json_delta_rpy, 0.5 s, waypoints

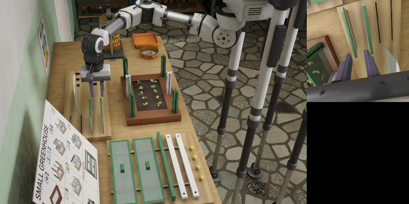R 794 123 155, 0 0 -100, 100 -2 0, 26. Base. Camera 779 1312 1013, -14 -78 -61, -99 17 1

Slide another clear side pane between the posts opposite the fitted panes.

{"arm": {"position": {"x": 34.0, "y": 16.1, "z": -13.7}, "rotation": {"roll": 0.0, "pitch": -0.5, "yaw": 0.0}}}
